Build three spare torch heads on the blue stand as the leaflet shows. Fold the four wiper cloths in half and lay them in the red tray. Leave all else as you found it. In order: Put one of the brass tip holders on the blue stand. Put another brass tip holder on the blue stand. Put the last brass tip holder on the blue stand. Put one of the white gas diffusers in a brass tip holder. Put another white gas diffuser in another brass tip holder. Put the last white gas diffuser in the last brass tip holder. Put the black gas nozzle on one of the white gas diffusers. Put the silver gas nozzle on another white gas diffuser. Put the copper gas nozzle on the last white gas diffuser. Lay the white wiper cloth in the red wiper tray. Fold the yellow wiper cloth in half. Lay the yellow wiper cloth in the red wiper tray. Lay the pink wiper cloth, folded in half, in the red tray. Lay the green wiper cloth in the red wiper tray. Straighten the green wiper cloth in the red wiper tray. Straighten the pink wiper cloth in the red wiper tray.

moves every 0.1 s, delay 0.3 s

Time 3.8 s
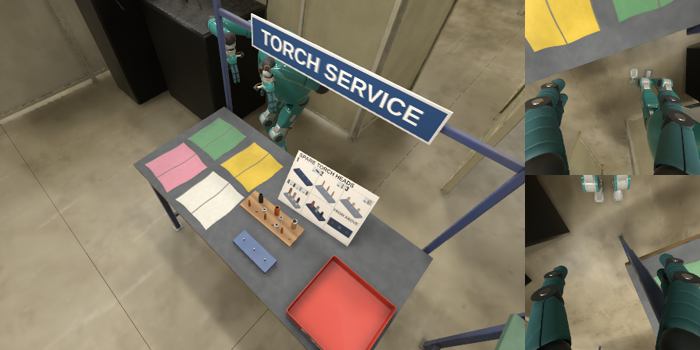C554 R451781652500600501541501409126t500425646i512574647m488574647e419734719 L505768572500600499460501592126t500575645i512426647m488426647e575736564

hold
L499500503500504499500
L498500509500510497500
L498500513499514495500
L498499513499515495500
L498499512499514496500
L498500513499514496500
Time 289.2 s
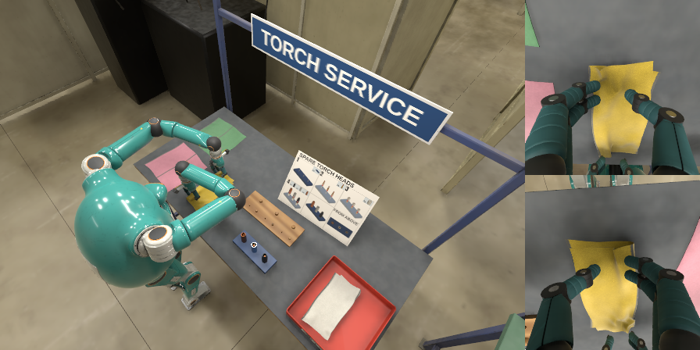C554 R408818445499600501429499570034t500474646i512525646m488525646e469756402 L440816483500600500571500430034t500526646i512475647m488475646e368750501

R504513496 L503513498
R501511498 L501511499
R500508500 L500509500
R500505501 L500505500
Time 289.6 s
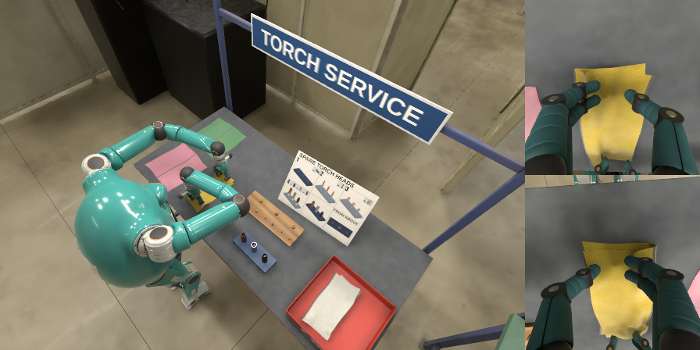C554 R411824442499600501429498570034t500474646i512525646m488525646e472759397 L442822481499600501571502430034t500526646i512475647m488475646e372753498

R500502500
hold
hold
R502500498 L502500498
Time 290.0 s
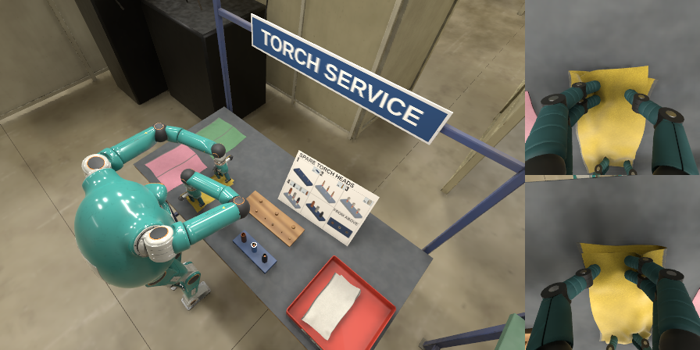C554 R411826442499600501429498570034t500474646i512525646m488525646e472760397 L442824481499600501571502430034t500526646i512475647m488475646e372754498

R504500495 L505500495
R506500492 L508500492t500501500
R507500491 L509501491
R508500491e507495491 L509501490
R508500491 L510500490
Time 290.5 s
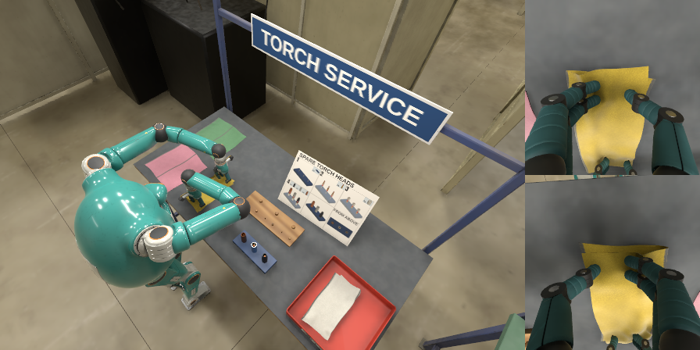C554 R412826441499600501429498570034t500474645i512525646m488525646e473760396 L443824480499600501571502430034t500526645i512475647m488475646e373754497

R509500490 L511500490
R509501489 L511501489
R509501489 L511501489
R509501490 L511501489i500501500
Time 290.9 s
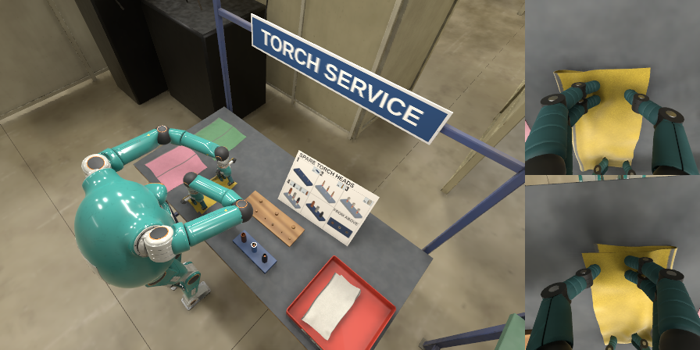C554 R415826437498600501429498570034t500474645i512525646m488525646e476758391 L447824475499600501571502430034t500526645i512475647m488475646e377755494

R509501490 L511501489
R509501489 L511501489
R509501489 L511502489i500502500
R509501490 L510502489
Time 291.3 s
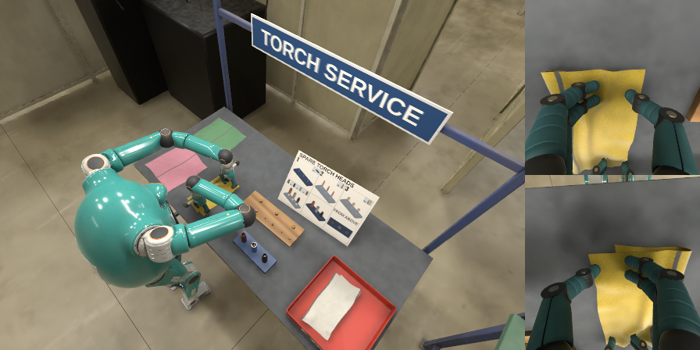C554 R419826432498600501429498571034t500474645i512525646m488525647e479758386 L452824471499600501571502430035t500526645i512474647m488475646e382755489

R508501491m500499500 L510502490
R508501491 L510502490i500503500
R507501492 L509502491
R506500493 L507502492m500502501
